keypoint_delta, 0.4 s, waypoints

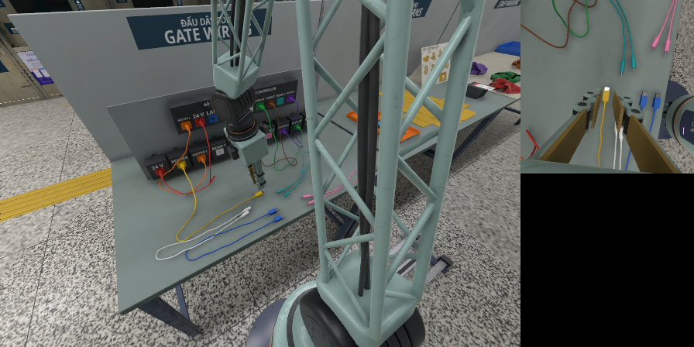R -7 542 512, 17 98 11, 53 0 -85, 25. Base. Head -29 44. Camera 631, 0 70 71, 100 0 0

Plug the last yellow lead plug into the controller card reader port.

R492562497501499500501499501 B500500500
